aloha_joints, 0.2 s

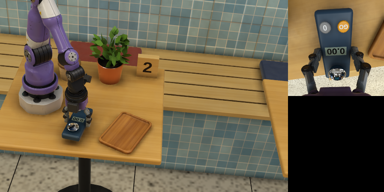R joints 46 4 141 -5 38 -124, 148 -126 38, 1 9 -100, 99 -17 0, 59. Camera 340 -1276 1108, 1 78 -63, 100 5 8
[0.806, 0.072, 2.459, -0.087, 0.661, -2.158, 0.72]

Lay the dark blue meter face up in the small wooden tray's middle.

[0.702, 0.067, 2.321, -0.109, 0.790, -1.969, 0.55]
